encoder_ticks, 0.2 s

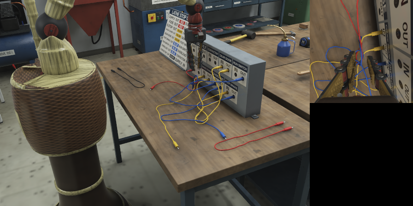R joints 8 30 24 84 -1 42 -88, 656 -95 161, 0 -1 -100, 99 -17 1, 25. Torso joints 353. Base. Camera -33 -1325 716, 31 82 -47, 92 -38 -7
2144,2385,2317,3008,2036,2523,1047,25,353,0,0,2048

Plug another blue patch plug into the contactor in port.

2148,2387,2317,3006,2045,2522,985,25,353,0,0,2048
